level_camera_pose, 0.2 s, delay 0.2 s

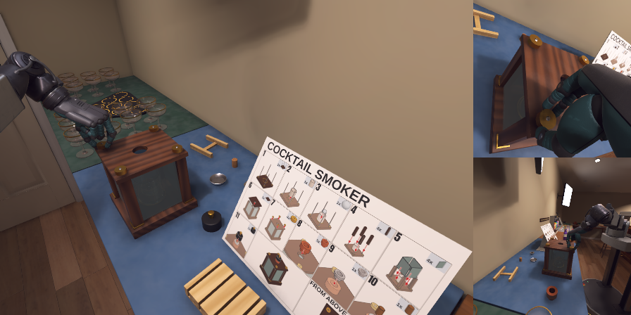R -377 377 640, 0 100 -1, 100 0 7, 24, tips 16 26 122, 24 66 123, 6 65 123, -9 28 65, -17 31 56. Base. Camera 1457, -1 56 83, 100 2 0
R406594410500600499600500507024t500500500i500500500m500500500r500500500l500500500 B500500500

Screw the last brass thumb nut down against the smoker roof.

R406594410500600500557500582034t500495500i500505500m500508500r500500503l500500505
